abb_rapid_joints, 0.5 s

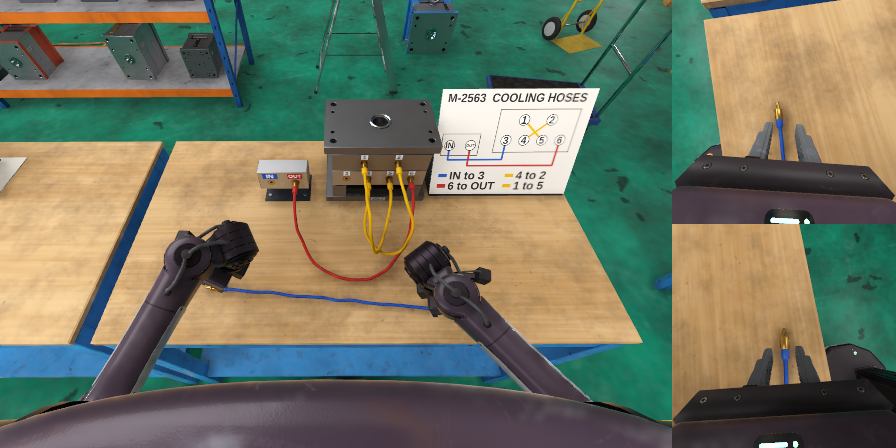R joints -3 29 -32 106 5 -104 123, 367 -263 880, -4 -45 -89, -100 7 0, 32. L joints -1 21 -14 106 -44 -101 132, 423 268 916, 13 45 -89, 96 -29 0, 32. Torso joints 870. Base. Head 0 56. Camera 125 -5 1569, 56 0 -83, 0 -100 0
T_ROB_R: MoveAbsJ [-3.4,29.1,-31.8,106.0,4.6,-104.0,122.7], vmax, fine, tool0;
T_ROB_R: g_MoveTo 31.7;
T_ROB_L: MoveAbsJ [-1.4,20.9,-14.2,105.5,-43.7,-101.1,132.3], vmax, fine, tool0;
T_ROB_L: g_MoveTo 31.7;
Set_torso [870.1];
Set_base [0.0,0.0,0.0];
Set_head [0.1,56.1];

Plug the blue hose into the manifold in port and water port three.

T_ROB_R: MoveAbsJ [-3.4,29.1,-31.8,105.9,4.6,-103.9,122.7], vmax, fine, tool0;
T_ROB_L: MoveAbsJ [-1.4,21.2,-14.2,105.4,-43.7,-100.8,132.3], vmax, fine, tool0;
Set_base [0.0,0.7,0.0];
